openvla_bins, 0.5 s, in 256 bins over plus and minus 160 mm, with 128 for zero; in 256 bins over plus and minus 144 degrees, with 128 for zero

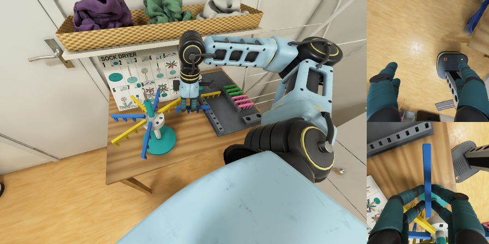R 17 -60 495, -2 59 80, 3 80 -59, 6, tips 18 -11 130, 19 11 130, -19 11 131, -19 -10 131. L -484 252 232, 0 59 81, 79 -50 36, 112, tips 19 66 131, 19 -66 131, -19 -66 131, -19 66 131. Base. Head -38 54. Camera 573, 0 -59 -81

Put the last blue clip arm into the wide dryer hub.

87 143 107 128 130 130 0 128 128 128 128 128 128 128 128 128 128 128 128 127 128 128 128 128 128 255 128 128 128 128 128 128 128 128 128 128 128 128 128 128 128 128 128
